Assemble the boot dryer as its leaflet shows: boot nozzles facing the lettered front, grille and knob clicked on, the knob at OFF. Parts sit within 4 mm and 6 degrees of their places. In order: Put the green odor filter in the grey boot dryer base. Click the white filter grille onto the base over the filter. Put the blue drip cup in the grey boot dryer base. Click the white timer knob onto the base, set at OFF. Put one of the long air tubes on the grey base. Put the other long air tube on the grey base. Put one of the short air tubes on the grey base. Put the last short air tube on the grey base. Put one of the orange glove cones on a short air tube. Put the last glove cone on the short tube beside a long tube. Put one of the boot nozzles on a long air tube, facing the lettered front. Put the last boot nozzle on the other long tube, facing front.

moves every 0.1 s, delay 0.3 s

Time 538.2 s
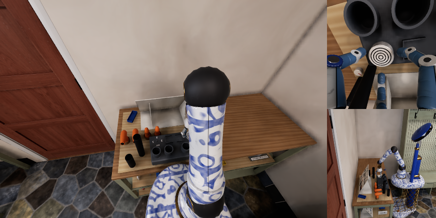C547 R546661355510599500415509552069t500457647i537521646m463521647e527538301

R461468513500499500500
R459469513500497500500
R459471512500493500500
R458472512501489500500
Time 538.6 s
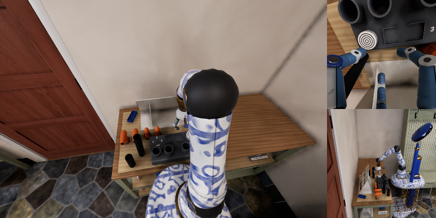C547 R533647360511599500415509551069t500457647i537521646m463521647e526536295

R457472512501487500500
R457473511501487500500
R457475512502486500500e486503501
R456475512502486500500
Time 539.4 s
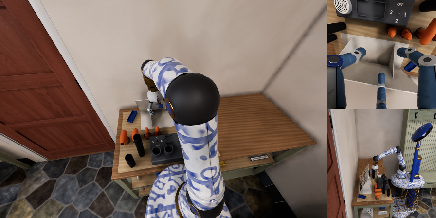C547 R495622370511599507403509520069t500457647i537521646m463521647e518537292

R453490519502486501500
R454494522502486500500
R456501525502486501500
R457508527502487501500
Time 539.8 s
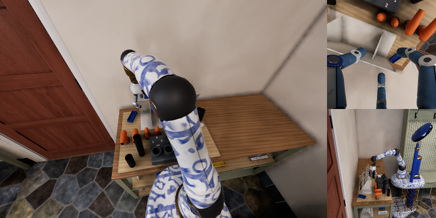C547 R472614378509599512400509497069t500457647i537521646m463521647e507544301

R461516527502488501500
R464525526502490501500
R470534523502494501500
R476542520
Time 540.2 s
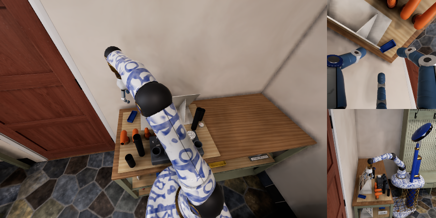C547 R455616388507599514402510480069t500457647i537521646m463521647e498553310

R483547515
R488550511
R492549508
R495548506
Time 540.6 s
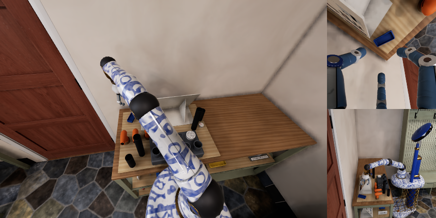C547 R443632397505599516404510473069t500457647i537521646m463521647e489571321

R498540503
R500530501
R501515501
R501505500
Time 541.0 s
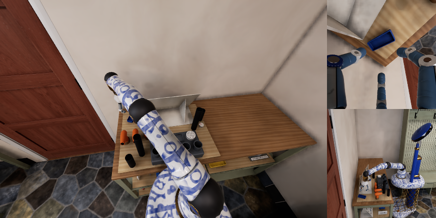C547 R439653400505599516404509473069t500457647i537521646m463521647e486581325

hold
R500499500
hold
R500502500
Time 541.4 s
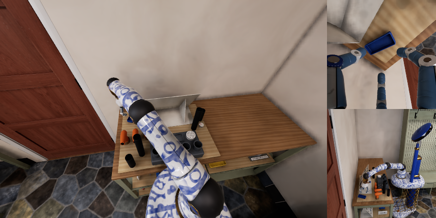C547 R439659400505598517404509473069t500457647i537521646m463521647e485583325

R501513500
R501525499
R501533499
R500534500500499501500e495513502
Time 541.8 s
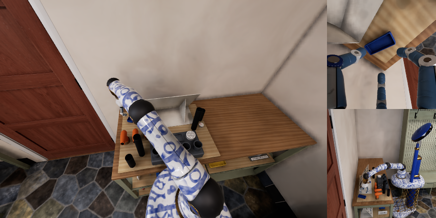C547 R439660400505598517404509473069t500457647i537521646m463521647e485583325

R500534500
R500532500
R499526499
R499519499
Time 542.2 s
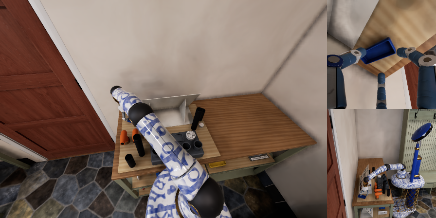C547 R440674400504599516404509473069t500457647i537521646m463521647e483588326

R500510500
hold
hold
hold
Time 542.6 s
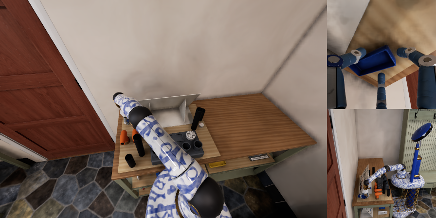C547 R440685399504599516404509473069t500457647i537521646m463521647e482594328

Rt500506500i496497500m505497500
Rt500511500i491495500m510494500
Rt500512500i490494501m511494500
Rt500512500i490494501m511494500
Rt500502500i496498500m502499499
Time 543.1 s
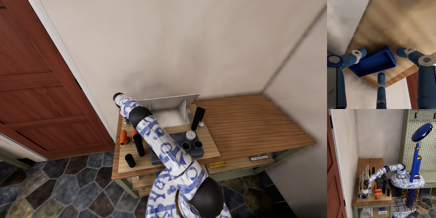C547 R440685400504599517404508473065t500460647i535520646m465520647e482594328

Rt500503498i497498498m505496497
Rt500507497i492496496m510493495
Rt500510496i490494495m513492495
Ri490495496m512492496
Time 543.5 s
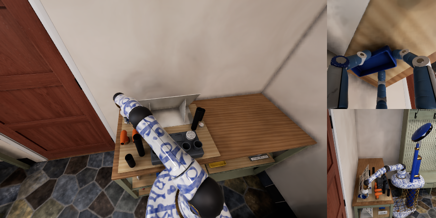C547 R440685400504599517404508473050t500467648i528516648m471517648e482594328

Ri491495497
hold
Rm511492496
hold
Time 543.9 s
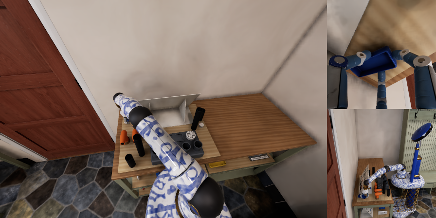C547 R440685400504599517404508473048t500468646i527516646m472517646e482594328

R502493495
R505481488
R510470479500504500500
R515467469500510500500
R519466463499514500500
R522466462499517500500
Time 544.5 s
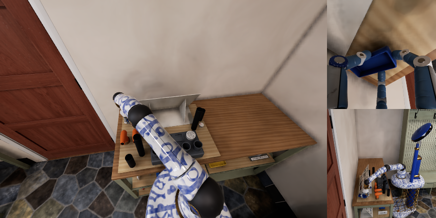C547 R441681397504599517404508473048t500468646i527516646m472517646e483588326

R525468463499518499500
R529469465499518499500e511464467
R534472468499519499500m511491496
R538476470499519499500
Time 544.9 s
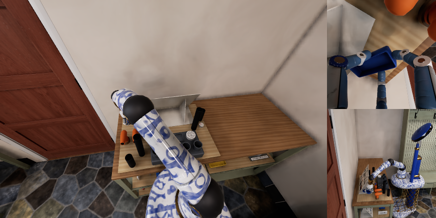C547 R448667382506598516401507492048t500468646i527516646m472517646e486566313

R543482474499518499500
R548488477499518499500
R550495479499519499500
R551500481499519499500
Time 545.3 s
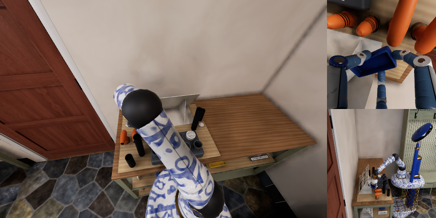C547 R463654368510599514402507520048t500468646i527516646m472516646e493550299

R552505483499518499500
R552509484500519499500
R551513485500519499500
R548517486500518499500
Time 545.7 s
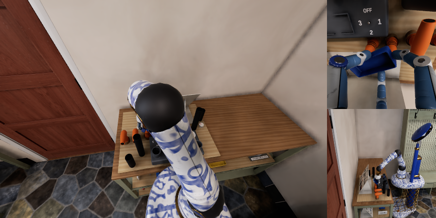C547 R485652358513599510411507546048t500468646i527516646m472516646e504541292

R539521489500516500500m510490496
R526522493499512500500
R514517497499508499500
R505507499
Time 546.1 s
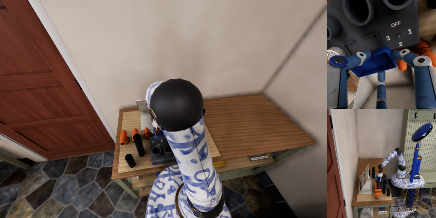C547 R507658351516598507428507569048t500468646i527516646m472516646e511538291

hold
hold
R500500500
R500501500499500499500e494502501
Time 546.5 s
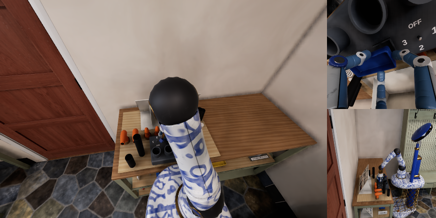C547 R515665349517598504437508577048t500468646i527516646m471516646e510540295

R499502500497500498500
R498503501495500497500
R499503501494500496500
R500503501495499496500
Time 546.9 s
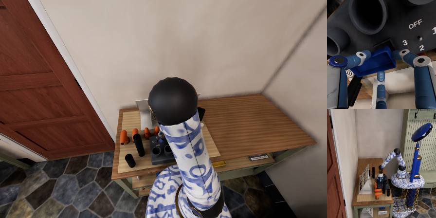C547 R515665349518598503437509577048t500468646i527516646m471516646e508541295

R499503501495499497500i493495497
R499504500496500498500
R500505500
R499504501
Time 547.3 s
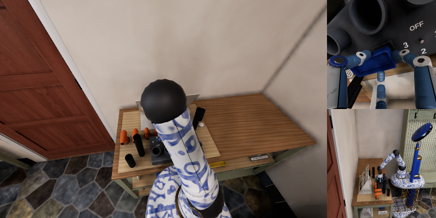C547 R514666349523597496437518576048t500468646i527516646m471516646e504544298

R497503503501500500500
R497501503502500501500
R499500501
R500500500503500502500i494497498m511493496
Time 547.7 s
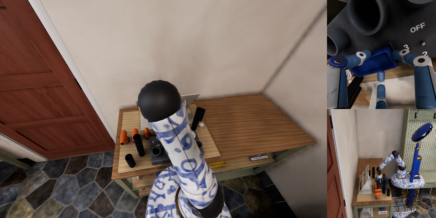C547 R514668349524597492438522575048t500468646i527515645m471516646e502546301

R500500500504500502500
R500500500503500502500
R500501500503500501500
R500501500503500501500
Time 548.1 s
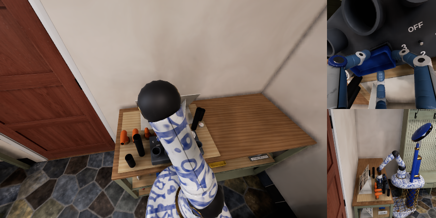C547 R513669350522597496438518576048t500467646i527514645m471515646e503545300

R500501500503500502500
R501501500503500502500
R501501500503500502500
R500501500
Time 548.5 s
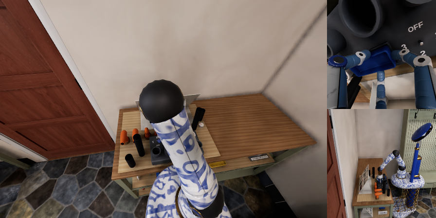C547 R513669350521598499438514577048t500467646i527514645m471515646e504544299

R500500500
hold
Rt500511497i495497499
hold
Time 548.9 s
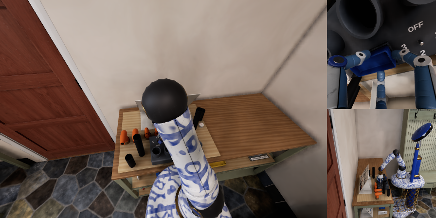C547 R513669349518598503437510577048t500467646i527514645m471515646e505543298

Rt500506499i497498500m505496499
Rt500499500i499500500m500499500
Ri501500500m499500500
Rt500498500i501501500m499501500
Rt500498500i502501500m498501500
Rt500498500i503502500m498501500
Rt500494500i507504500m494504500
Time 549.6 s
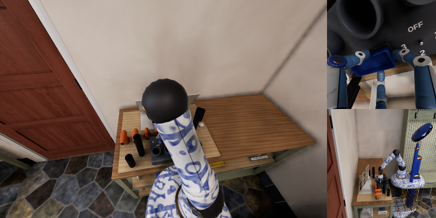C547 R513669349518598503437509577051t500465647i528515646m470516647e505543298

Rt500495500i506504501m495504500
Ri505504501
hold
hold
